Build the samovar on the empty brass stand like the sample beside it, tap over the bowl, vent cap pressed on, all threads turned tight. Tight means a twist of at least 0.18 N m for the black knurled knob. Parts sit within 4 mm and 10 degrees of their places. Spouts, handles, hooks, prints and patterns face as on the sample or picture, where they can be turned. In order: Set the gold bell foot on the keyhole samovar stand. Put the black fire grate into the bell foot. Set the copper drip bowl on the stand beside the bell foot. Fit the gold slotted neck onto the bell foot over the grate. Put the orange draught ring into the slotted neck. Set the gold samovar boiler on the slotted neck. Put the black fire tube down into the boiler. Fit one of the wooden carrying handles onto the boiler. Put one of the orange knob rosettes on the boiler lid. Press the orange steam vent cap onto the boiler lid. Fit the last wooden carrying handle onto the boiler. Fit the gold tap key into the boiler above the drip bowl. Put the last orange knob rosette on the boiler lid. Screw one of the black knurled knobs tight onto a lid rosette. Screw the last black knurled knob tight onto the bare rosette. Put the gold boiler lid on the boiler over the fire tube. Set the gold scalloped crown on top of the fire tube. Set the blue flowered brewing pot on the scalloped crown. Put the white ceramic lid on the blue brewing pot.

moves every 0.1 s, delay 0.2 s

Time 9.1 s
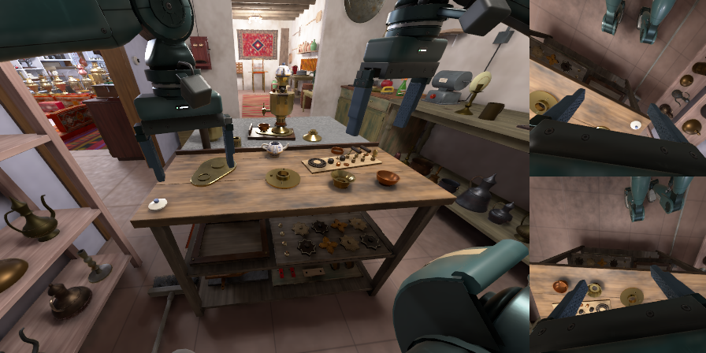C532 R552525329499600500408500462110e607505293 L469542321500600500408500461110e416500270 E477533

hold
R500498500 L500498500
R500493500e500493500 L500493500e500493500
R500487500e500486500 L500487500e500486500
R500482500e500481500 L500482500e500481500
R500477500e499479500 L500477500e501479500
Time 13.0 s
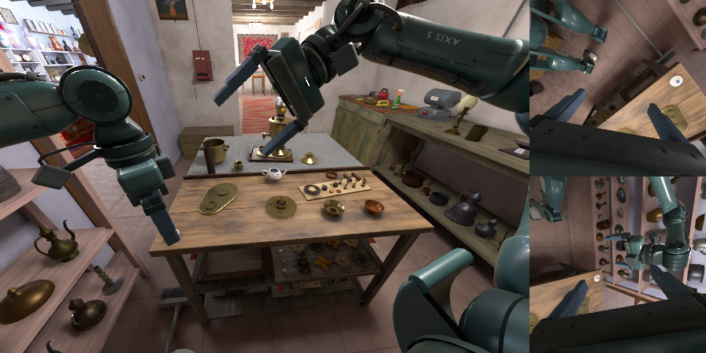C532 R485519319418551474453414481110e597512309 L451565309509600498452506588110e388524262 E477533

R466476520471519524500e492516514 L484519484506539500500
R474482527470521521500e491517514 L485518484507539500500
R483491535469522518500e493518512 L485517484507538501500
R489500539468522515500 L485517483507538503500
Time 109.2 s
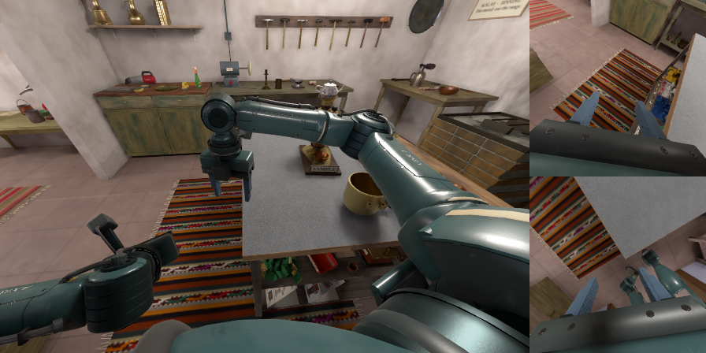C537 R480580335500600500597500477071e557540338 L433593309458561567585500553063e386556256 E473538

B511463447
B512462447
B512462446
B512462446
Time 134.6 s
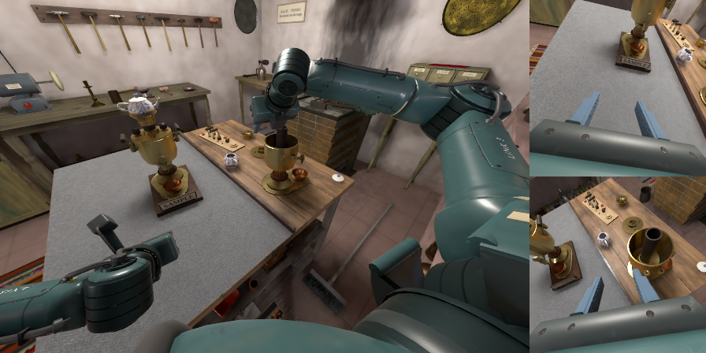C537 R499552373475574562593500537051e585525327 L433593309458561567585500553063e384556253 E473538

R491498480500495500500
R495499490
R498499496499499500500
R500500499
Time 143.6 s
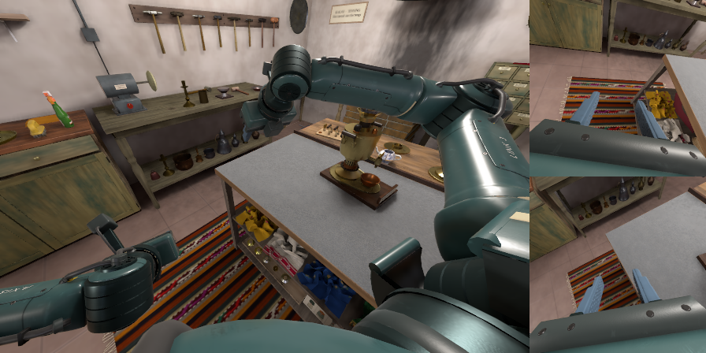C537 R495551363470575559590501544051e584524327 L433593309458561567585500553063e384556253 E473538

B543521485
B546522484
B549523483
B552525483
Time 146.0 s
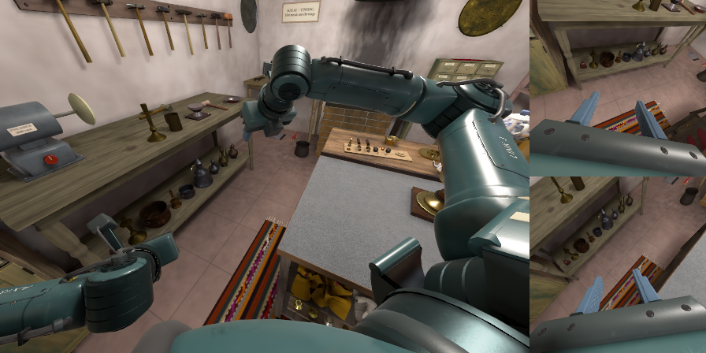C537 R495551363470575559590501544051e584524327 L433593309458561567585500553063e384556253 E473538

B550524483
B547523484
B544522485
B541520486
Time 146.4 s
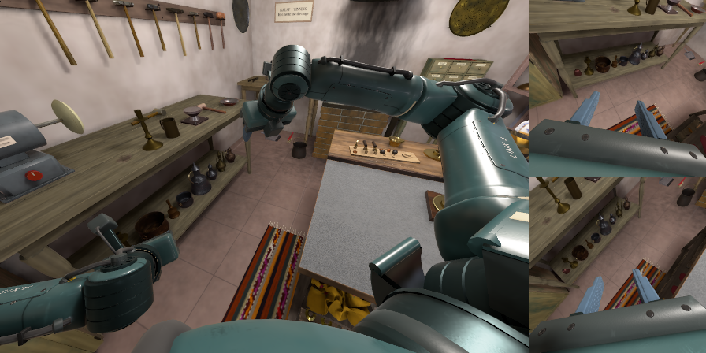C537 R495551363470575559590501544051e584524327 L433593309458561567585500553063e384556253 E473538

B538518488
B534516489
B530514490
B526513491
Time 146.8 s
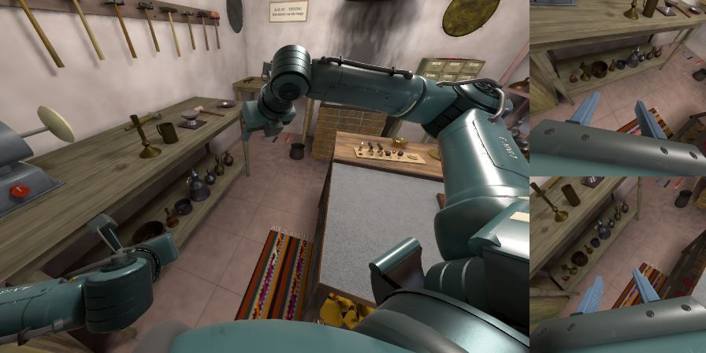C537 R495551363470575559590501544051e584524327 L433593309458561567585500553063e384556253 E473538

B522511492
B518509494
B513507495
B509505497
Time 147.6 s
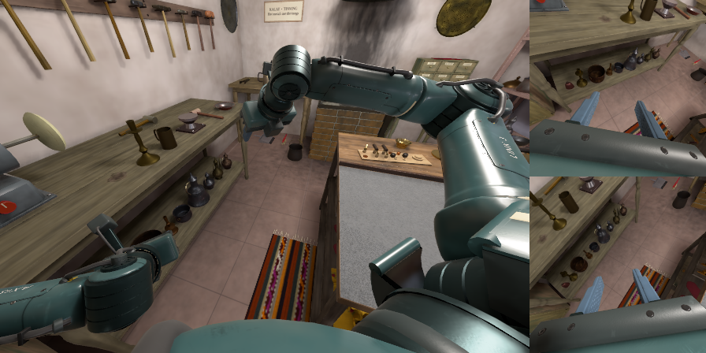C537 R495551363470575559590501544051e584524327 L433593309458561567585500553063e384556253 E473538

hold
hold
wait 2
B502501498
B505503494
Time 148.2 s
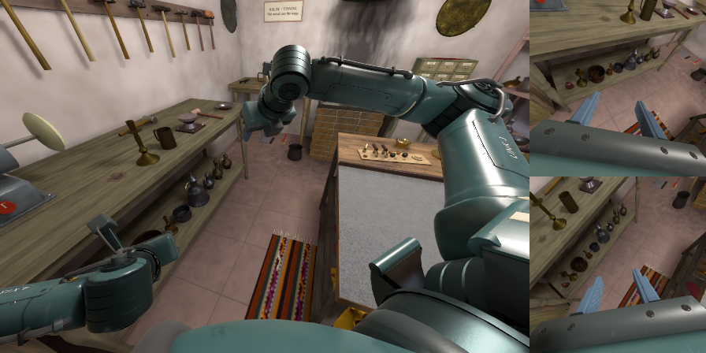C537 R495551363470575559590501544051e584524327 L433593309458561567585500553063e384556253 E473538

B509505489
B513506484
B517508479
B521511475
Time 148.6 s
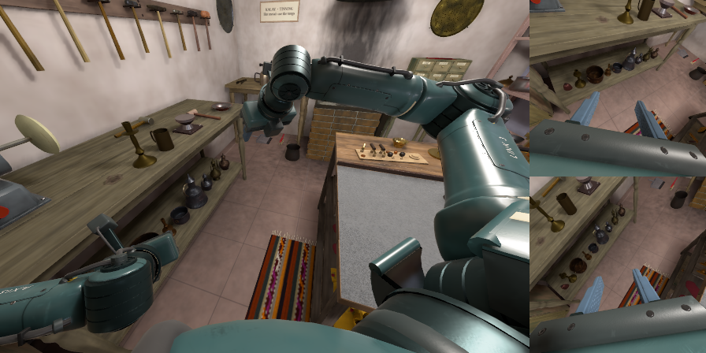C537 R495551363470575559590501544051e584524327 L433593309458561567585500553063e384556253 E473538

B524513471
B528514466
B532515461
B535517458
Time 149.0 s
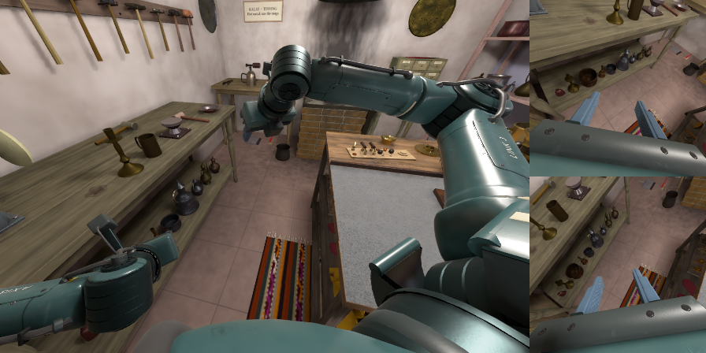C537 R495551363470575559590501544051e584524327 L433593310458561567585500553063e384556253 E473538

B538519454
B542520450
B545521446
B548522443
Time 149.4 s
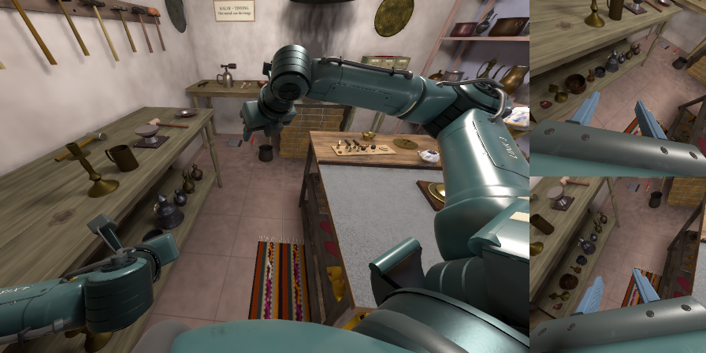C537 R495551363470575559590501544051e584524327 L433593310458561567585500553063e384556253 E473538

B551523439
B553524437
B555526434
B557527431
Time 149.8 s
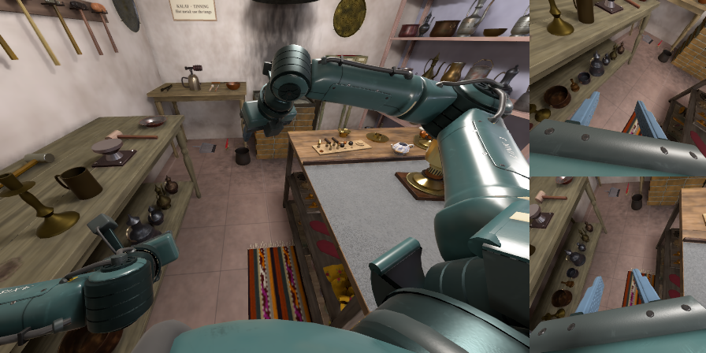C537 R495551363470575559590501544051e584524327 L433593309458561567585500553063e384556253 E473538

B560527429
B562527427
B564528424
B564529423
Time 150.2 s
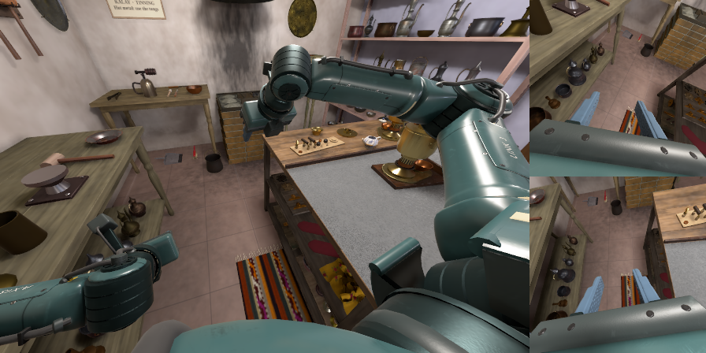C537 R495551363470575559590501544051e584524327 L433593309458561567585500553063e384556253 E473538

B566530422
B566530422
B567530420
B567529420
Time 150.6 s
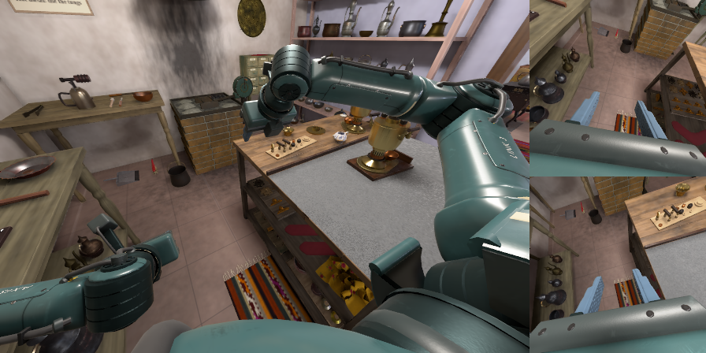C537 R495551363470575559590501544051e584524327 L433593310458561567585500553063e384556253 E473538

B568529420
B568530419
B567530420
B566530421
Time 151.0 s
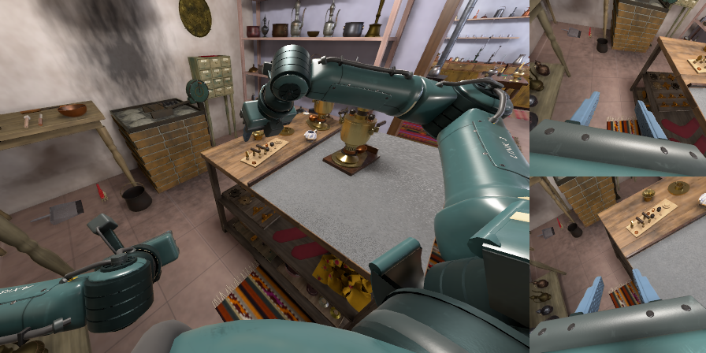C537 R495551363470575559590501544051e584524327 L433593309458561567585500553063e384556253 E473538

B566529422
B565529424
B563528425
B562528426
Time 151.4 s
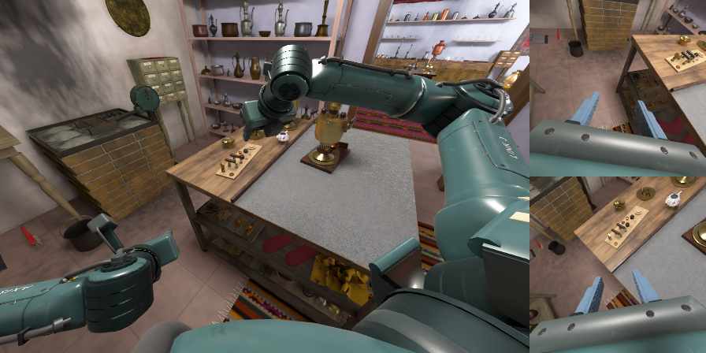C537 R495551363470575559590501544051e584524327 L433593309458561567585500553063e384556253 E473538

B560527428
B558527430
B556525434
B553524437
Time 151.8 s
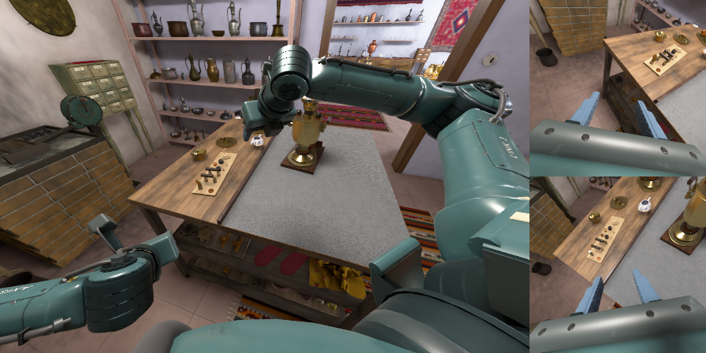C537 R495551363470575559590501544051e585524327 L433593309458561567585500553063e384556253 E473538

B551524439
B547523443
B545521446
B542520450
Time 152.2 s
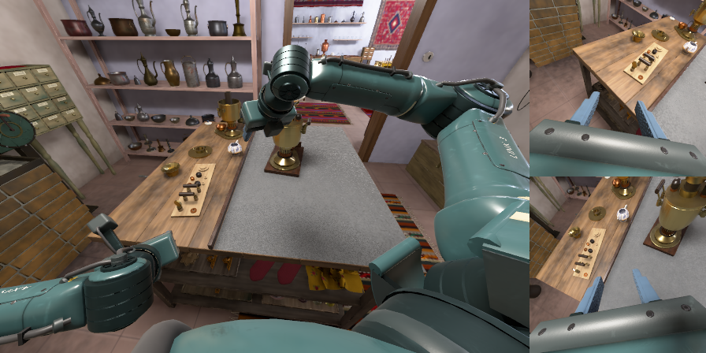C537 R495551363470575559590501544051e585524327 L433593309458561567585500553063e384556253 E473538

B539518453
B535517457
B532516461
B528514466
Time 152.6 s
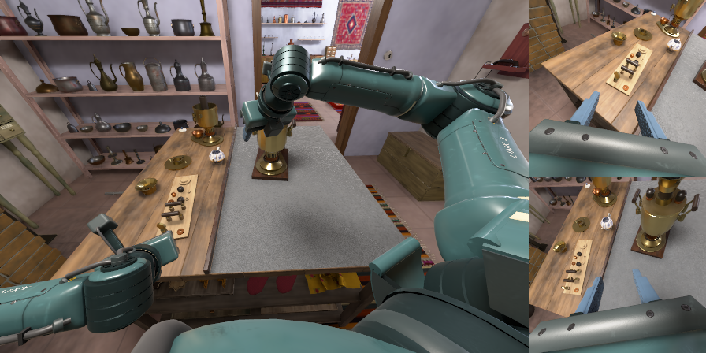C537 R495551363470575559590501544051e584524327 L433593309458561567585500553063e384556253 E473538

B524512470
B521511475
B517509480
B513507484
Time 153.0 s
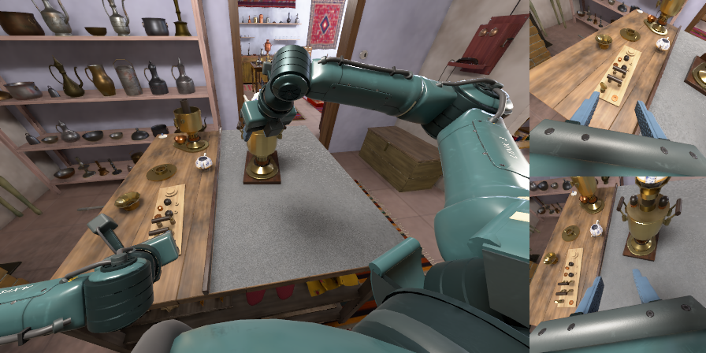C537 R495551363470575559590501544051e584524327 L433593309458561567585500553063e384556253 E473538

B509505488
B505503493
hold
hold
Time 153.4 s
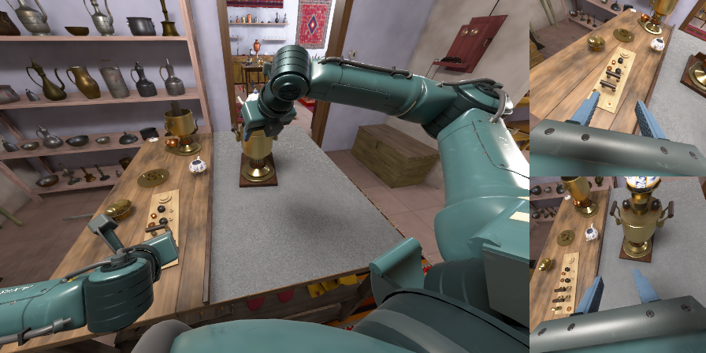C537 R495551363470575559590501544051e584524327 L433593309458561567585500553063e384556253 E473538

L498502503500501500511
L494505508499501499500
L488509514497502499500
L483513520497504498500
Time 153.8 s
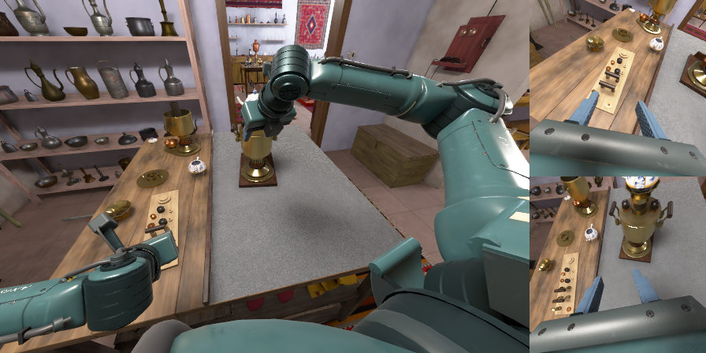C537 R495551363470575559590501544051e584524327 L432594311459562567585500552074e383556252 E473538

L478517527496506497500
L474520531495507497500
L473520533495507498500
L474520532495507498500
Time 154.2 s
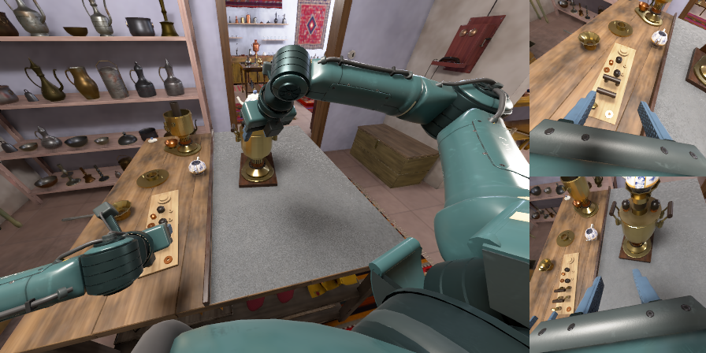C537 R495551363470575559590501544051e584524327 L423602322467568566589500545074e379554245 E473538

L477517528495506498500
L481514523496504498500
L487510516497503499500
L492506509499502499500
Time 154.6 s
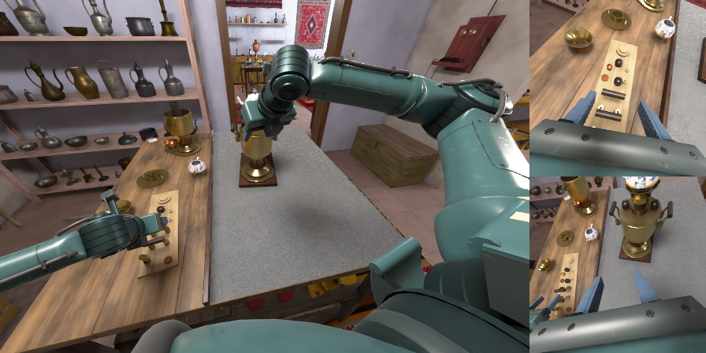C537 R495551363470575559590501544051e584524327 L413609335474573563593500538074e379554245 E473538

L497503504
L499501501500500500500
hold
hold
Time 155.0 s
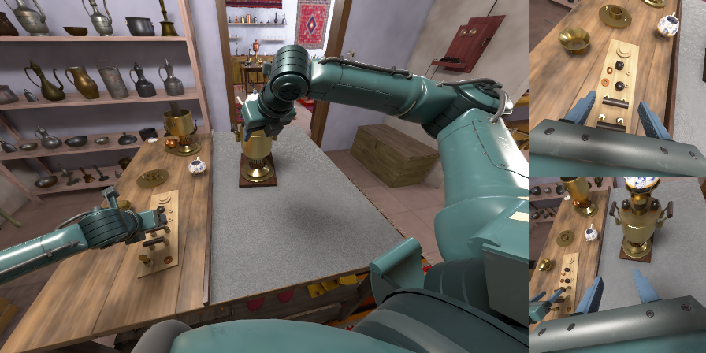C537 R495551363470575559590501544051e584524327 L410611337476574563593500536074e379554245 E473538

hold
L500505503500501500500
L499511506
L498518506
L498523504
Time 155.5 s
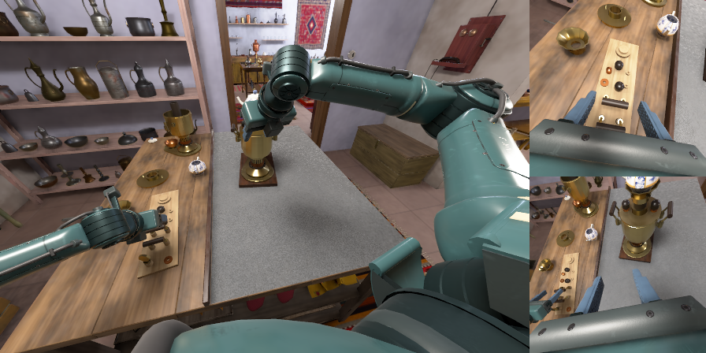C537 R495551363470575559590501544051e584524327 L410613339476574563594500535074e380555246 E473538

L499521502
L500515501
L500507500
L500502500
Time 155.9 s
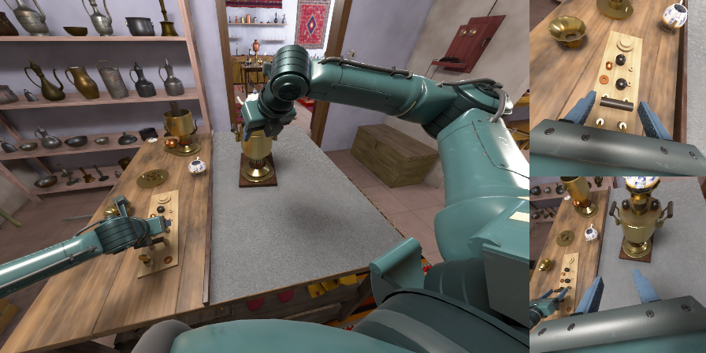C537 R495551363470575559590501544051e584524327 L410622340476574563594500535074e381560247 E473538

hold
L500500500500500500460
L500500500500500500460
L500500500500500500460
L500500500500500500460
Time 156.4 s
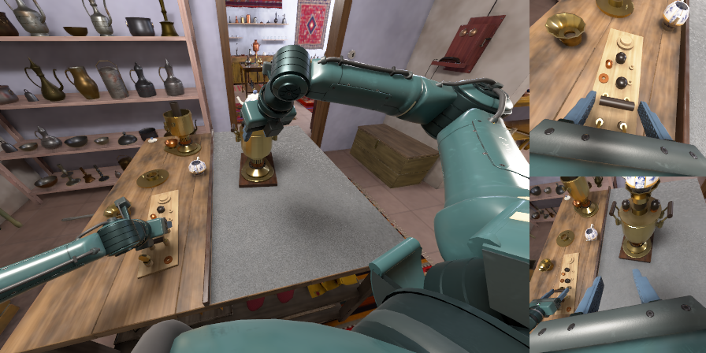C537 R495551363470575559590501544051e584524327 L410623340476574563594500535067e381560247 E473538

L500500500500500500460
L500500500500500500490
L500500500500500500490
L500500500500500500490
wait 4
L500495500
L500489500
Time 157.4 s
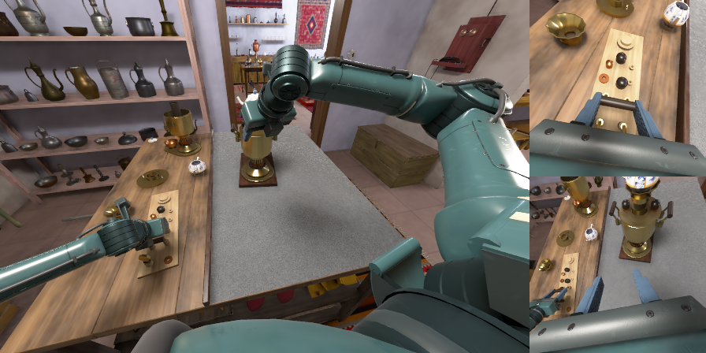C537 R495551363470575559590501544051e584524327 L410623340476574563594500535055e381560247 E473538

L500483500
L500478499500499500500
L498470497500495500500
L495464494500490500500
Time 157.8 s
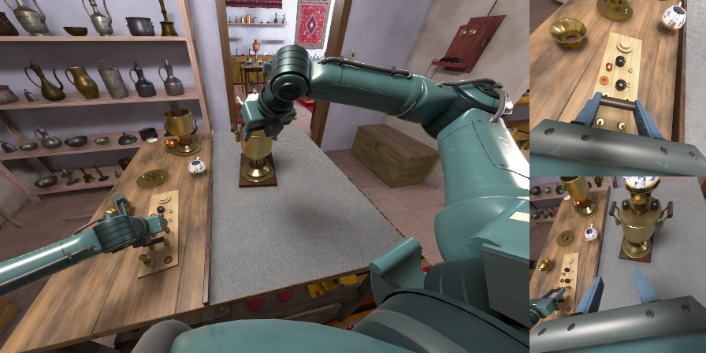C537 R495551363470575559590501544051e584524327 L410617340476574563594500535055e380557246 E473538

L491459489500487500500
L488457483500485500500e495477497
L485459476500485500500
L482463471499485500500
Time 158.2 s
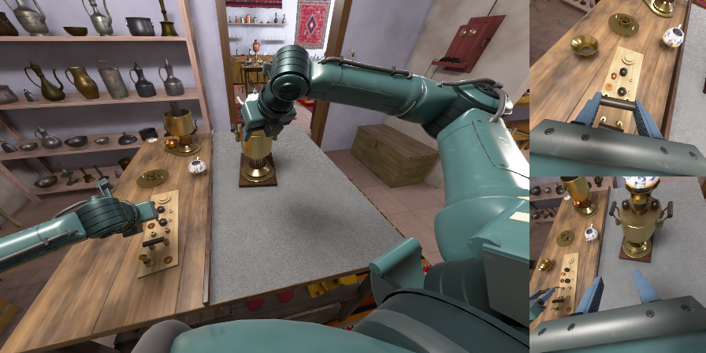C537 R495551363470575559590501544051e584524327 L407600336467574558587500550055e378548246 E473538

L480467467499484500500
L479470466500485500500
L482473470500487500500
L486477476500489500500
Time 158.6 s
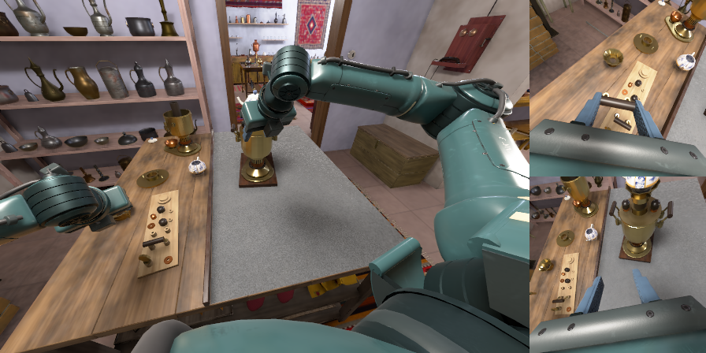C537 R495551363470575559590501544051e584524327 L399584323454574549573500568055e374542238 E473538

L490483484500492501500
L494490491499495500500
L497495497
L499499499500499500500
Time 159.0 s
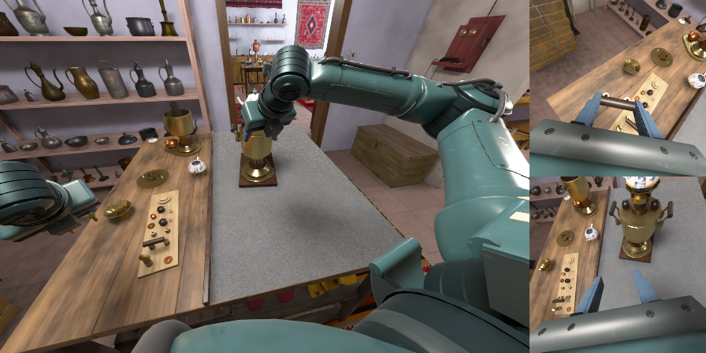C537 R495551363470575559590501544051e584524327 L394575313448574542563500578055e373538234 E473538

L500500500
hold
hold
hold
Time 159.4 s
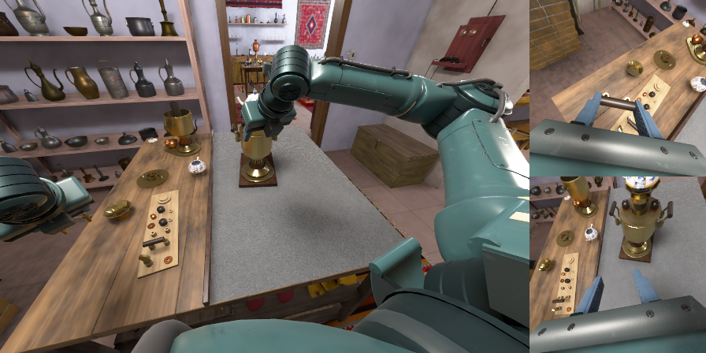C537 R495551363470575559590501544051e584524327 L393575313447574541561500579055e373538234 E473538

L500500501
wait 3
B500501497
B499504491
B497509482
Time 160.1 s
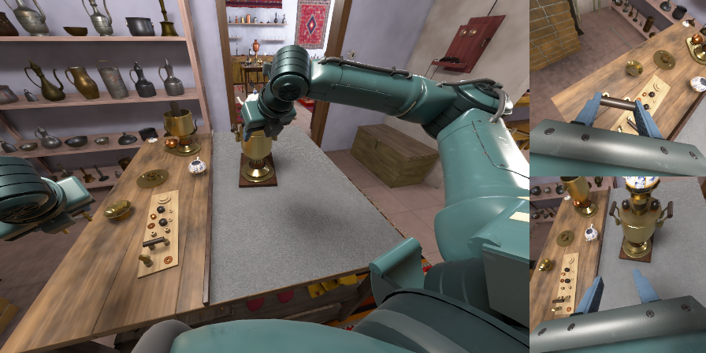C537 R495551363470575559590501544051e584524327 L393575313447574541562500579055e373538235 E473538

B496513473
B495517464
B494521455
B493525448
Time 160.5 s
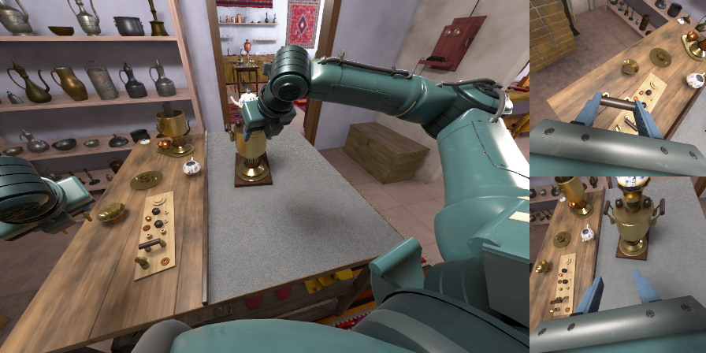C537 R495551363470575559590501544051e585524325 L393575313447574541561500579055e372538236 E473538

B492528442
B492531435
B491533430
B491535426
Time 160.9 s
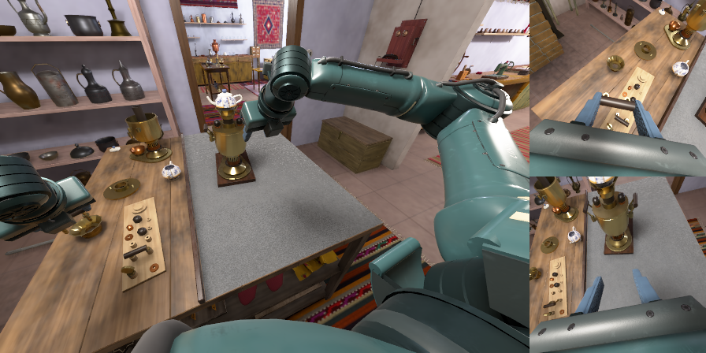C537 R495551363470575559590501544051e586524323 L393575313447574541561500579055e372538237 E473538

L500500500 B491537423
B490538422
B490538421
B491537421
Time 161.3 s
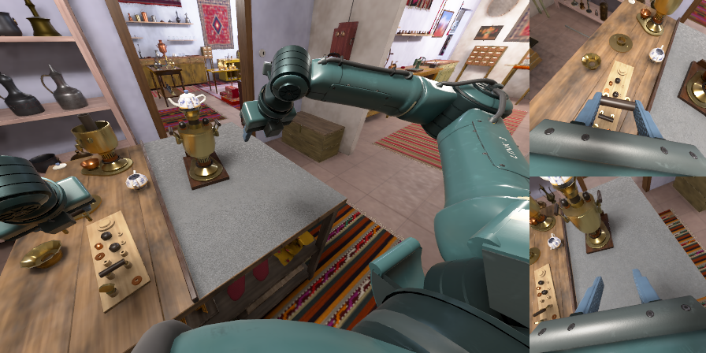C537 R495551363470575559590501544051e586524323 L393575313447574541561500579055e372538237 E473538

B491536423
B491535426
B491534430
B492532434
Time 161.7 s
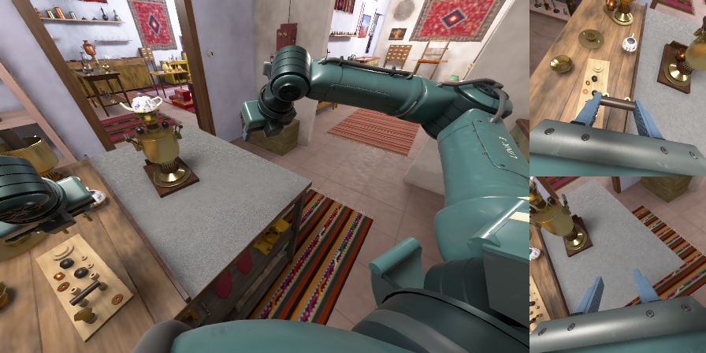C537 R495551363470575559590501544051e586524323 L393575313447574541561500579055e372538237 E473538

B492528441
B493524448
B494521455
B495518462
